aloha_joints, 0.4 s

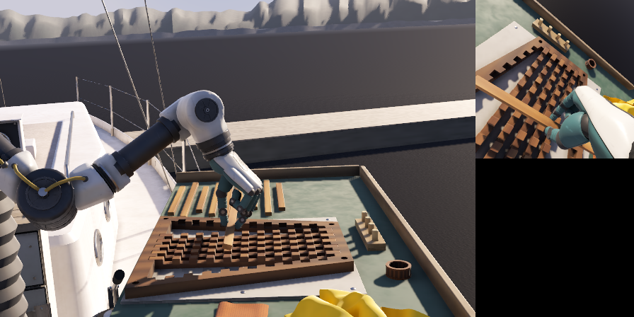R joints 30 36 90 24 -101 30, 488 -467 82, -22 16 -96, 80 -53 -28, 4, tips 15 32 125, 16 58 126, 6 45 63, -10 42 57, -22 41 51. Torso joints 391. Base. Camera -31 -1453 448, 47 86 -21, 87 -49 -5
[0.527, 0.622, 1.566, 0.427, -1.761, 0.517, 0.04, 0.015, 0.032, 0.125, 0.016, 0.058, 0.126, 0.006, 0.045, 0.063, -0.010, 0.042, 0.057, -0.022, 0.041, 0.051, 0.391, 0.000, 0.000, 0.000]

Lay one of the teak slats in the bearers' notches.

[0.526, 0.623, 1.567, 0.426, -1.763, 0.517, 0.00, 0.016, 0.044, 0.122, 0.018, 0.047, 0.123, 0.006, 0.045, 0.063, -0.010, 0.043, 0.057, -0.021, 0.041, 0.052, 0.391, 0.001, 0.000, 0.002]
